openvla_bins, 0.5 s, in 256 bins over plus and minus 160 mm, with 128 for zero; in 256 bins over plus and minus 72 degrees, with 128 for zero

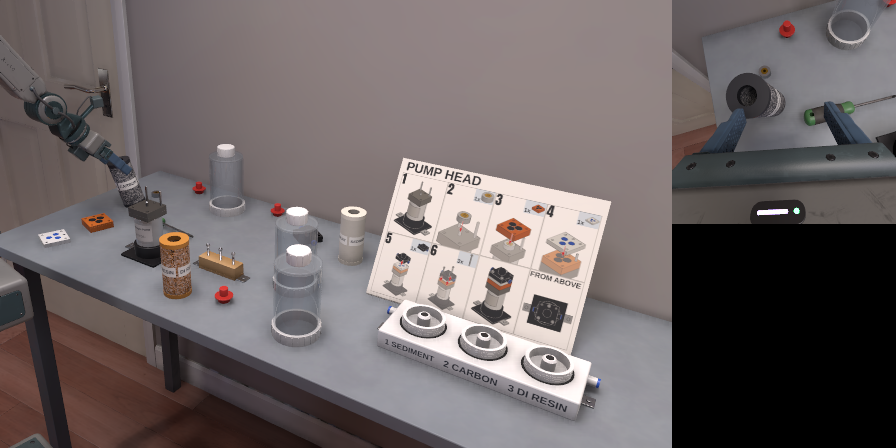R -555 -151 1511, 40 48 78, 75 32 -59, 92. Base. Camera 1497, 6 -90 -44

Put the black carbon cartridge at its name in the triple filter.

116 134 150 126 128 128 213 128 128 128
